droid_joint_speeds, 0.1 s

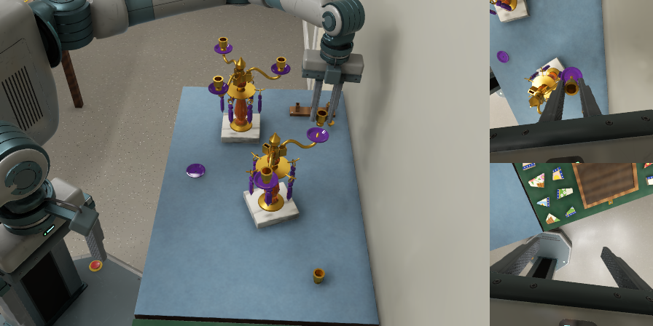R joints 110 47 -87 122 -69 97 -103, 478 -211 1179, 0 0 -100, 0 -100 0, 128. L joints 82 65 -75 92 90 -99 142, 589 485 1046, -4 -4 -100, 90 43 -6, 27. Torso joints 764. Base. Camera 893 -414 1821, -35 61 -71, 87 50 0

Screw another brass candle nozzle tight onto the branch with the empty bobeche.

[0.00, -0.01, 0.00, -0.01, 0.00, 0.00, -0.01, 0.00, 0.00, -0.01, 0.00, -0.02, 0.00, 0.00, -0.01, 0.85, 0.000, 0.000, 0.000, 0.00]
